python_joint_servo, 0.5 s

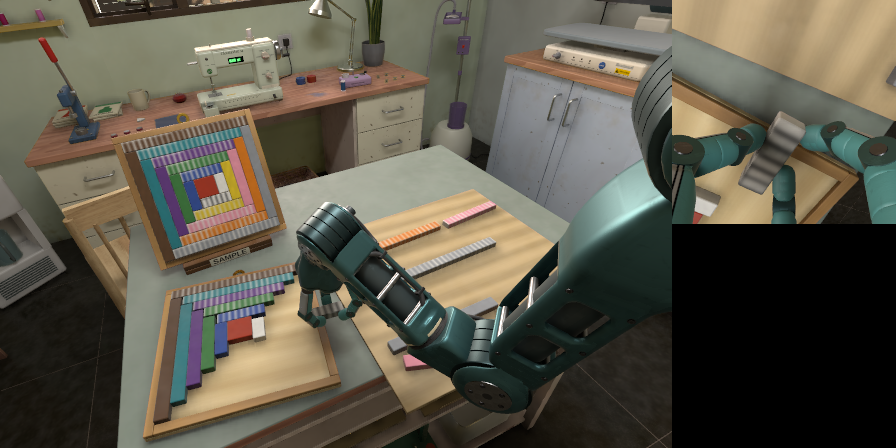R joints -23 9 121 -29 -100 -146, 428 90 66, -1 -1 -100, -91 41 0, 30, tips 0 -24 152, 20 11 152, -20 11 152. Torso joints 651. Base. Camera 73 330 583, 64 -48 -60, -64 -76 -7
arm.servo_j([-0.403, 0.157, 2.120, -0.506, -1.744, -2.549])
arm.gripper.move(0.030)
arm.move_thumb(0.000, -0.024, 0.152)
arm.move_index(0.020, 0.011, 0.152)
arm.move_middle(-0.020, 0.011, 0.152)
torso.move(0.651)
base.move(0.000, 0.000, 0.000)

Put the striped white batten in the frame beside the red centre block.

arm.servo_j([-0.641, 0.376, 1.781, -0.613, -1.747, -2.308])
arm.gripper.move(0.015)
arm.move_thumb(0.000, -0.019, 0.151)
arm.move_index(0.015, 0.009, 0.150)
arm.move_middle(-0.015, 0.009, 0.150)
